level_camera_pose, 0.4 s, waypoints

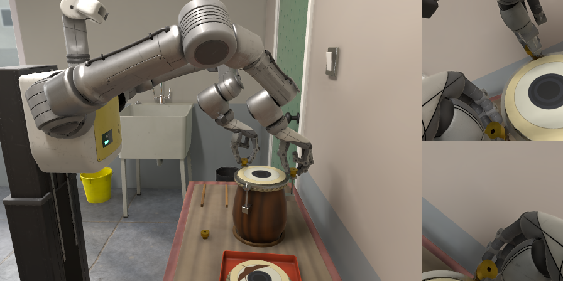R 250 360 896, -1 100 1, 100 1 4, 17, tips 16 34 133, 27 69 135, 6 65 134, -11 43 66. L 108 359 990, 0 100 0, -95 0 -32, 19, tips 16 -34 134, 25 -68 135, 8 -70 135, -11 -44 66. Base. Camera 595, 0 28 96, 100 1 0
R563590474499600501600501504017t500500500i500500500m500500500r500500500 L527590498500600500405500468019t500500500i500500500m500500500r500500500 B500500500

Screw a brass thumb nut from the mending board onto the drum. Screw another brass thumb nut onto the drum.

R562590475500600500585500447003t503528488i496484494m500489495r500501495 L527589499500600499404500528004t503467486i498517494m498519492r500499495 B500500499
